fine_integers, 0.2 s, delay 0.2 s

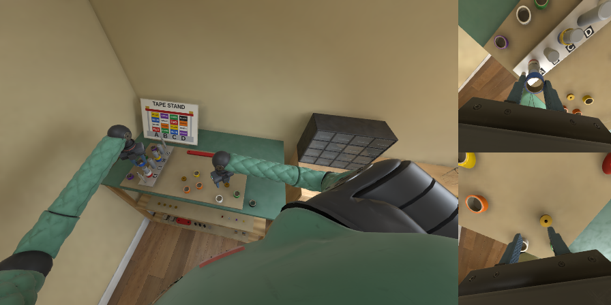R 508 -218 901, 1 0 -100, 0 -100 0, 52. L 803 132 980, 0 0 -100, -10 -99 0, 37. Base. Camera 130 -40 1658, 56 -32 -77, -50 -87 0
50754,-21773,90075,-31381,-9,-88,5213,80294,13244,98043,31356,-1572,11,3677,0,0,0

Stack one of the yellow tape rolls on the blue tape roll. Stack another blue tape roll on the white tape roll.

44488,-26161,89047,-31404,-12,-43,5213,80271,13231,98062,31351,-1571,4,2882,-3,-1,0
